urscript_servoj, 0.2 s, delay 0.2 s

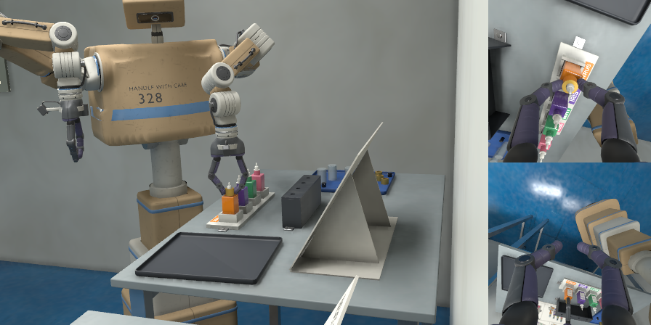R joints 140 54 -123 139 -75 25 14, 269 -327 1071, 0 0 -100, -92 40 0, 23, tips 0 -20 146, 0 20 146. L joints 107 -12 -127 71 -56 27 -118, 421 42 948, 0 0 -100, -40 -92 0, 18, tips 0 18 145, 0 -16 146. Torso joints 557. Base. Camera 1822 -567 1357, -88 41 -21, 43 90 -5
servoj([2.4441, 0.9396, -2.1392, 2.4331, -1.3119, 0.4294, 0.2507]) # right
rq_move(208) # right
set_thumb([0.000, -0.020, 0.146]) # right
set_index([0.000, 0.020, 0.146]) # right
servoj([1.8633, -0.2022, -2.2107, 1.2350, -0.9806, 0.4780, -2.0627]) # left
rq_move(219) # left
set_thumb([0.000, 0.018, 0.145]) # left
set_index([0.000, -0.016, 0.146]) # left
set_torso([0.557])
set_base([0.000, 0.000, 0.0000])

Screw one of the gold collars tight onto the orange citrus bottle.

servoj([2.4441, 0.9396, -2.1391, 2.4340, -1.3117, 0.4293, 0.2515]) # right
rq_move(209) # right
servoj([1.8581, -0.1943, -2.1946, 1.2356, -0.9959, 0.4672, -2.3508]) # left
rq_move(251) # left
set_thumb([0.000, -0.017, 0.124]) # left
set_index([0.000, 0.030, 0.112]) # left
set_base([0.000, 0.000, -0.0002])
